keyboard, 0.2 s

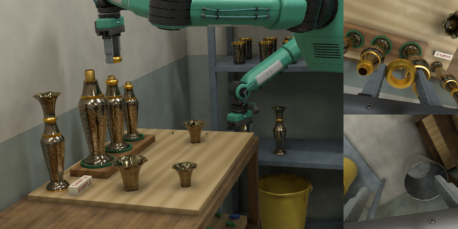R 240 648 2119, 0 100 0, -67 0 -74, 110. L -190 216 1638, 0 100 0, -27 0 -96, 50. Base. Camera 1394, -1 24 97, 100 6 0

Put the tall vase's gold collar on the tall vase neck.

L> a36 r8 s21 q1 x10
